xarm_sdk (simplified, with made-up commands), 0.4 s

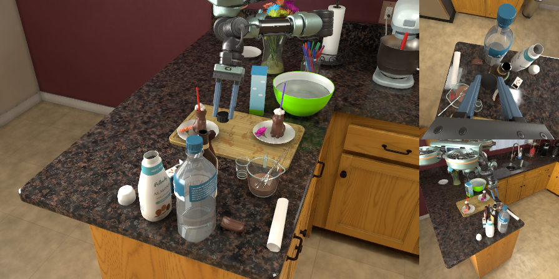R 382 -167 316, 37 -31 -88, -65 -76 0, 35. Camera 1292 -585 921, -76 31 -57, 38 92 0
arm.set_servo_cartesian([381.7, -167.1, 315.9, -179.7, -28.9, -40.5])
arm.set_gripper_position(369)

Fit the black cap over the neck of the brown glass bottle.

arm.set_servo_cartesian([383.9, -191.2, 314.1, -179.7, -28.9, -40.5])
arm.set_gripper_position(307)
